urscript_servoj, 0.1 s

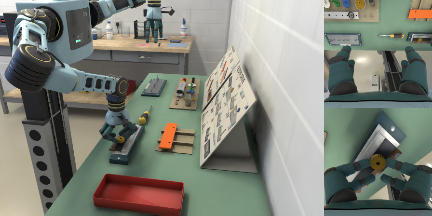R joints 69 64 -106 125 -119 69 30, 329 -219 45, 0 0 -100, -78 -62 0, 22, tips 19 -19 109, 19 19 110, -19 13 107, -19 -13 106. L joints 113 59 -91 121 -70 100 -26, 381 199 355, 0 0 -100, 0 -100 0, 112, tips 19 66 131, 19 -66 131, -19 -66 131, -19 66 131. Torso joints 842. Base. Camera 638 -1050 577, -16 90 -41, 98 18 0
servoj([1.1998, 1.1090, -1.8428, 2.1901, -2.0846, 1.1976, 0.5289]) # right
rq_move(204) # right
set_thumb([0.019, -0.019, 0.109]) # right
set_index([0.019, 0.019, 0.110]) # right
set_middle([-0.019, 0.013, 0.107]) # right
set_ring([-0.019, -0.013, 0.106]) # right
servoj([1.9678, 1.0239, -1.5819, 2.1121, -1.2215, 1.7421, -0.4528]) # left
rq_move(0) # left
set_thumb([0.019, 0.066, 0.131]) # left
set_index([0.019, -0.066, 0.131]) # left
set_middle([-0.019, -0.066, 0.131]) # left
set_ring([-0.019, 0.066, 0.131]) # left
set_torso([0.842])
set_base([0.000, 0.000, 0.0000])

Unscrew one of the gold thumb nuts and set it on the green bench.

servoj([1.2771, 1.1411, -1.9352, 2.2110, -2.0796, 1.1627, -0.1367]) # right
rq_move(238) # right
set_thumb([0.019, -0.015, 0.108]) # right
set_index([0.019, 0.013, 0.106]) # right
set_base([0.000, 0.000, 0.0001])
